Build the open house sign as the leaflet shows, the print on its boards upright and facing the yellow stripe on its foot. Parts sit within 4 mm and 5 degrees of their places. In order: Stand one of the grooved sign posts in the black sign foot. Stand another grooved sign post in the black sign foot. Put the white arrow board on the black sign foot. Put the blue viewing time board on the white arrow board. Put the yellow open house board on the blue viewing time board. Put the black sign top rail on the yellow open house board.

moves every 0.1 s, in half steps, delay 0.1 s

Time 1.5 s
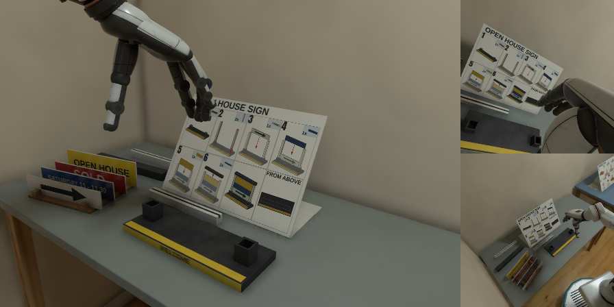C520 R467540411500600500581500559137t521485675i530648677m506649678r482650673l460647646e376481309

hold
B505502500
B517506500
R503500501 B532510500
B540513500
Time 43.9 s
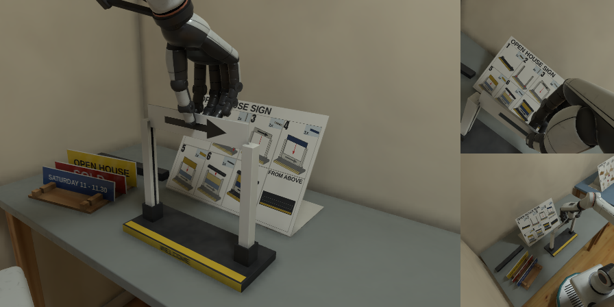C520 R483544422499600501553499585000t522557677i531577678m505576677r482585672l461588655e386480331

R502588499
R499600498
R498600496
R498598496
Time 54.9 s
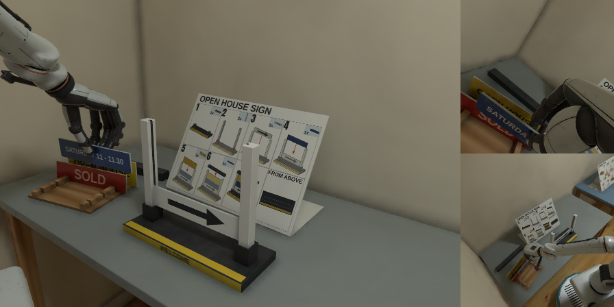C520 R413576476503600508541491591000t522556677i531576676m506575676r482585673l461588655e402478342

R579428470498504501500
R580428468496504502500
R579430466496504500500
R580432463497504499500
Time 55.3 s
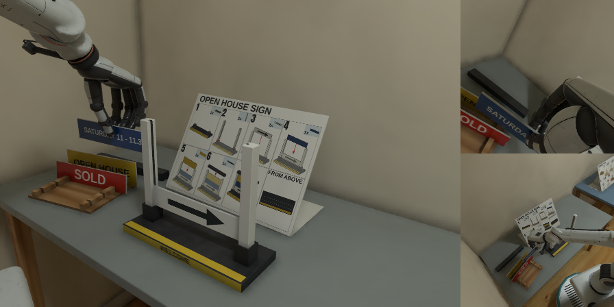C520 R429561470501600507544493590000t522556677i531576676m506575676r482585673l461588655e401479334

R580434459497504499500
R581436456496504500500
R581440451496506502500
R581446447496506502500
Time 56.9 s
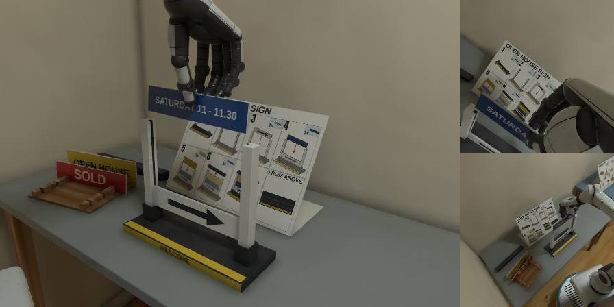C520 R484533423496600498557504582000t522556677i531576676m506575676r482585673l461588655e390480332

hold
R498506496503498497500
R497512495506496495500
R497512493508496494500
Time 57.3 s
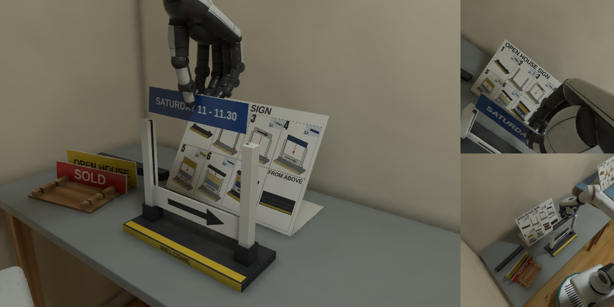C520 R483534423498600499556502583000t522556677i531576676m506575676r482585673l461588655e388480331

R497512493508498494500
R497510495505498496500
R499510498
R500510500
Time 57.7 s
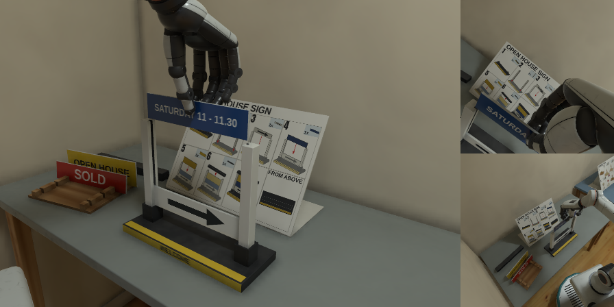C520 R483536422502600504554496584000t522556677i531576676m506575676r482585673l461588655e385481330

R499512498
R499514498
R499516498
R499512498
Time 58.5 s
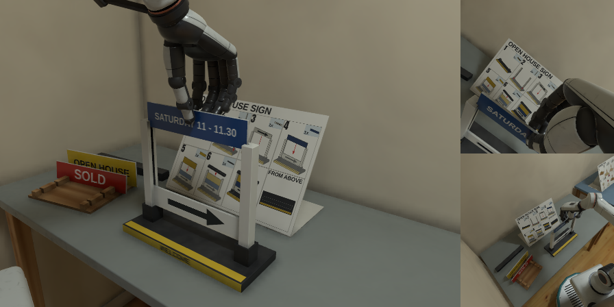C520 R483541422502600504554496584000t522556677i531576676m506575676r482585673l461588655e385481329

R502572499
R501584497
R499592498
R499588498
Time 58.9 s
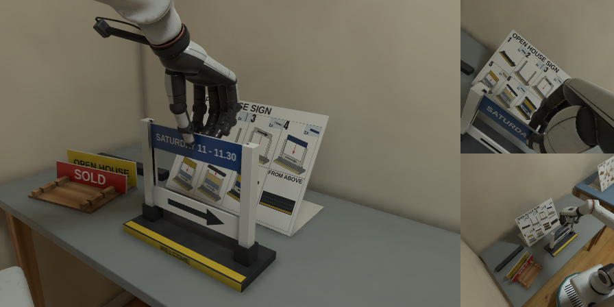C520 R483555422502600504554496584000t522556677i531576676m506575676r482585673l461588655e385481330

R499574498
R499560498
R501546497503500501500
R501532497
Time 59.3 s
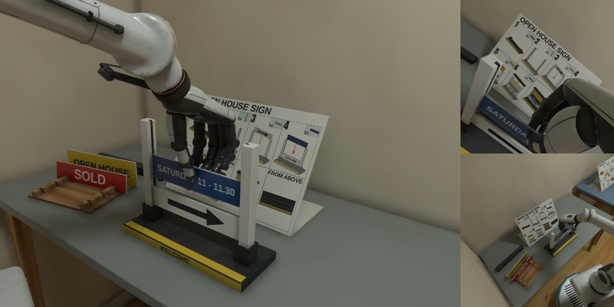C520 R483573422501600504554496584000t522556677i531576676m506575676r482585673l461588655e389480332

R499518498
hold
hold
hold
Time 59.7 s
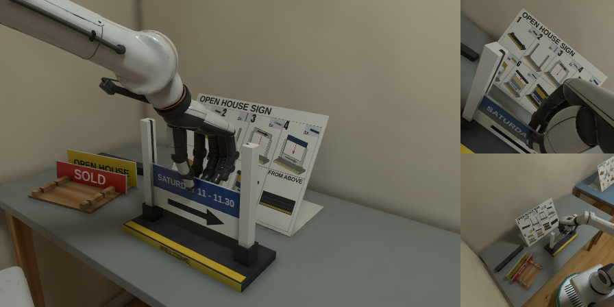C520 R483576422501600505554495584000t522556677i531576676m506575676r482585673l461588655e389480333

R499500498t499503499i499497499m500499500
R499498498t500499500i500499500m500499500
Ri500501500m500501500r500501500l500501500
Rt500500499i500502500m500502500r500502500l500502500
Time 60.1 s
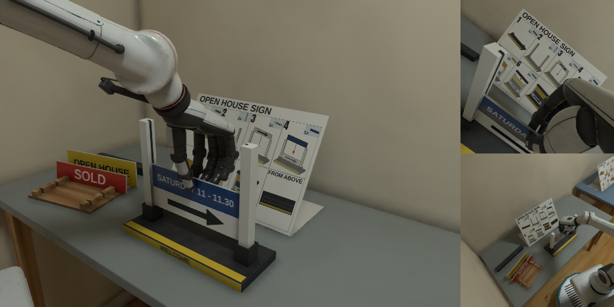C520 R483576422501600505554495584003t522553677i531577676m506576676r482585673l461588655e389480333

Rt500499500i500502500m500502500r500503500l500503500
Rt500498500i500503500m500503500r500503500l500503500
R501496497t500498500
R500478500t500497500i500503501m500503501r500499500l500499500
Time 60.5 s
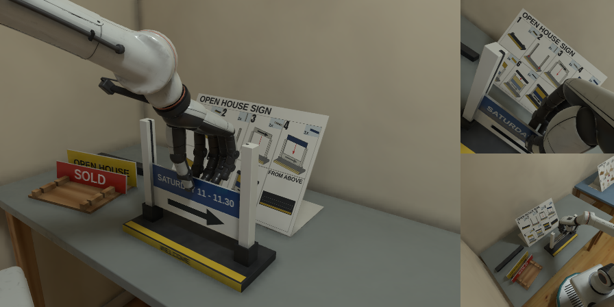C520 R483576422501600505554495584008t522551677i531581676m506579676r482589673l461592655e389480333

R499458507t499498500m500503501r500497500l500497500
R495450533m500503501r500497500l500496500
R491454561497498499500i499501501m500503501r500498500
R488464583497496499500l500499500
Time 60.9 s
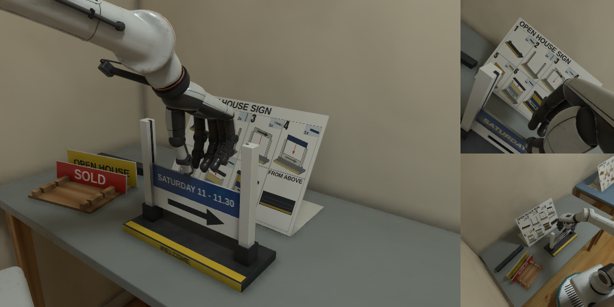C520 R482566429501600504554496584012t522549677i530583678m506583677r482585673l461588655e390480332

R486470593500494500500
R481474597500494500500i500501500
R474480596500494500500
R462490590
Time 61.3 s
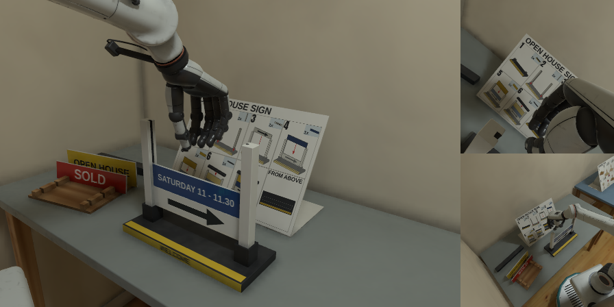C520 R479561447501600502551497586013t522549677i530584678m506584678r482585673l461588655e398478337

R450498587503494501500
R439508577502494499500
R431518569502494499500
R427526560
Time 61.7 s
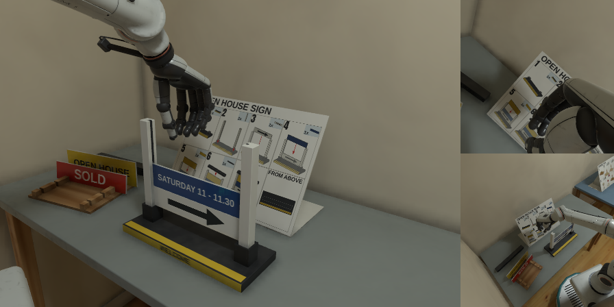C520 R465563467502600501547498588014t522549677i530584678m506584678r482585673l461588655e405478346

R423530553503496501500
R417534549501496502500
R416534548501496502500
R418534547501496502500
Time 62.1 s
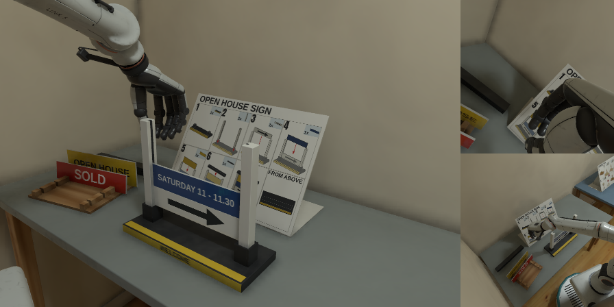C520 R450569478501600501545499589014t521549677i530584678m506584678r482585673l461588655e405479350

R417532545501496502500
R417530545500496500500
R415530546503496501500
R416530548503496501500
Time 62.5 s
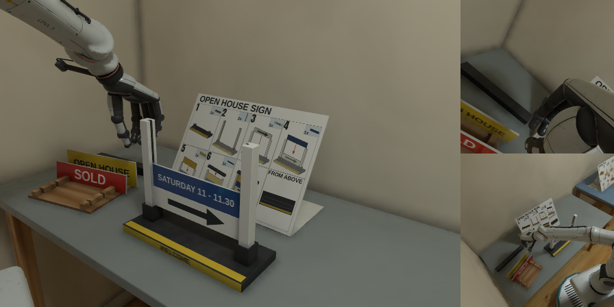C520 R432576488502600500543499590014t521549677i530584678m506584678r482585673l461588655e405480358

R419528544501496502500
R419526544501496502500
R426524541
R435520535501498502500
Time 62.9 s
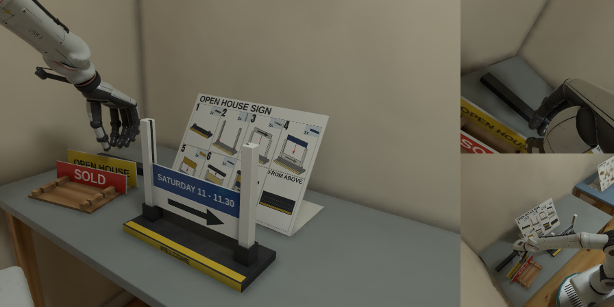C520 R414583499501600500541499591014t521549677i530584678m506584678r482585673l461588655e403482368

R450516525
R471506513501498502500
hold
R501498497
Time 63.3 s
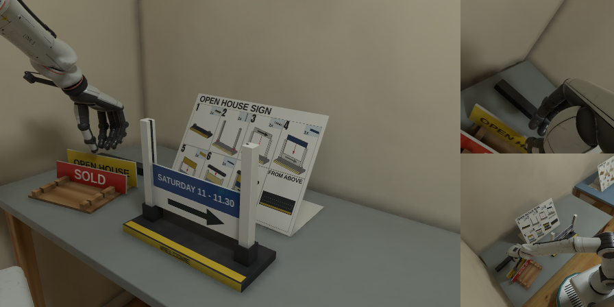C520 R404586504501600500540500592014t521549677i530584678m506584678r482585673l461588655e400485375

hold
hold
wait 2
R503498497
hold
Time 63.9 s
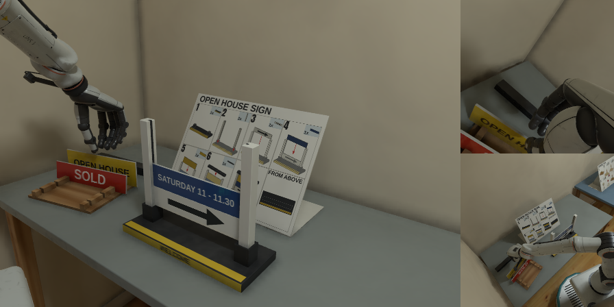C520 R405586504500600500539500592014t521549677i530584678m506584678r482585673l461588655e401484375

hold
hold
R500520500
R498540501
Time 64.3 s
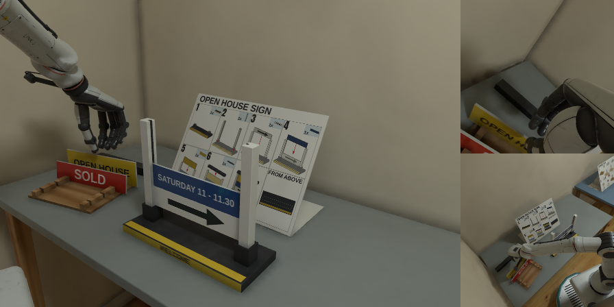C520 R405587504501600500539500592014t521549677i530584678m506584678r482585673l461588655e401485375

R497548499
R499536498
R501522497
hold
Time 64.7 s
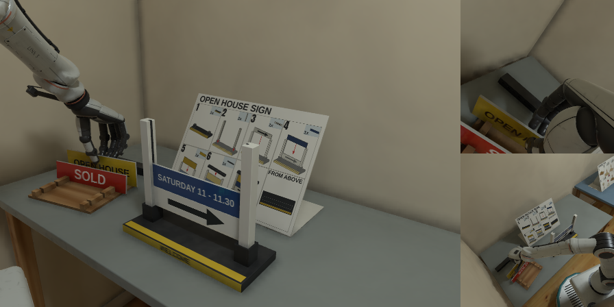C520 R404596504500600500540500592014t521549677i530584678m506584678r482585673l461588655e400486379

hold
hold
Rt501512498i500493499m500491498
Ri500490497
Ri500489497m500493498
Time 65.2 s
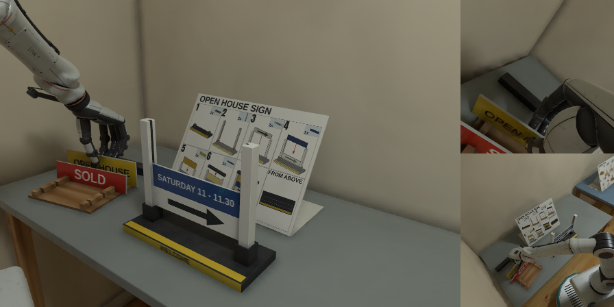C520 R405596504500600500540500592008t522552676i530582678m506581677r482585673l461588655e400486379

Rt501510498i499488496m501492497
Rt502515496i499488496m501490496
Rt502521493i499487494m501489495
Rt503526490m501488494
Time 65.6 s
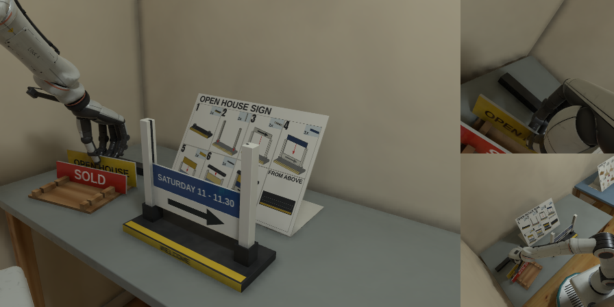C520 R405596504500600500539500592000t522555677i530576677m506576677r482585673l461588655e400486378

Rt503528489m501488493
Rt503529488
hold
hold
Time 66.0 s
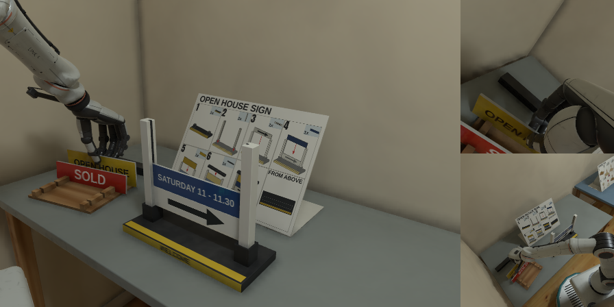C520 R405596504500600500539500592000t522557676i530577677m507577677r482585673l461588655e400486379

hold
R501474497
R502450495
R516430482
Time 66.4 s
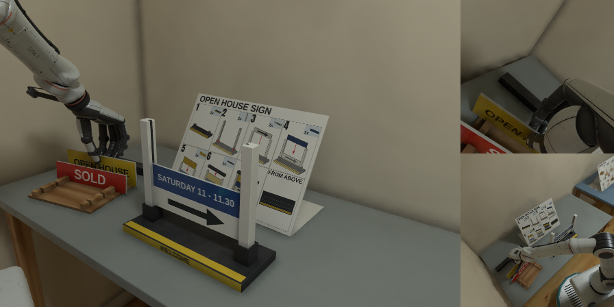C520 R405594504500600500539500592000t522557676i530577677m507577677r482585673l461588655e401486378

R531428466
R544428453
R552430445500502500500
R558434445498504501500
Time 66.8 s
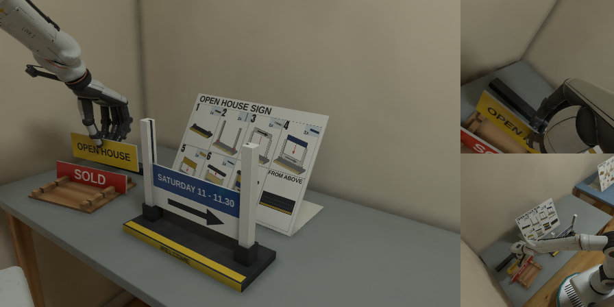C520 R410579498501600501539499592000t523557676i530578677m507576676r482585673l461588655e402482367

R562436443498504501500
R564438442498504501500
R566440443498504501500
R567440445496504502500
